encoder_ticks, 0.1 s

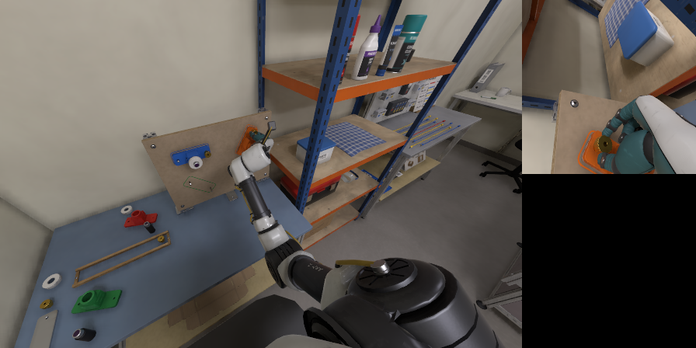R joints 29 3 95 -35 -60 147, 639 -349 1181, 100 -1 0, -1 -87 -50, 9, tips 11 30 125, 18 64 126, 7 44 73, -9 40 66, -21 40 60. Torso joints 434. Base. Head -30 42. Camera 66 -45 1544, 64 -37 -67, -50 -87 0
2373,2080,3125,1650,1365,3721,9,11,30,125,18,64,126,7,44,73,-9,40,66,-21,40,60,434,0,0,2048,1708,2525

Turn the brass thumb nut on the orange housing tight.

2373,2080,3127,1650,1364,3720,0,15,30,125,14,65,126,7,44,73,-9,40,66,-21,40,60,434,0,0,2048,1709,2525
